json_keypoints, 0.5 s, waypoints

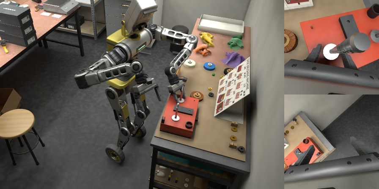R 441 -399 353, 55 -15 -82, -25 -97 0, 110. L 455 -21 102, 56 -14 -82, -23 -97 0, 61. Base. Camera 876 -1186 1232, -39 63 -67, 83 56 3
{"right": {"points": [374.8, -381.3, 451.5, 457.8, -336.1, 353.1, 424.6, -461.8, 353.2]}, "left": {"points": [387.8, -4.5, 200.1, 445.7, -60.3, 102.2, 464.4, 18.4, 101.9]}, "base": [0.0, 0.0, 0.000]}

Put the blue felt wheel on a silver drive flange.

{"right": {"points": [374.9, -381.4, 451.4, 457.9, -336.1, 353.0, 424.7, -461.8, 353.0]}, "left": {"points": [374.3, 0.8, 224.4, 432.0, -55.2, 126.5, 450.9, 24.1, 126.2]}}
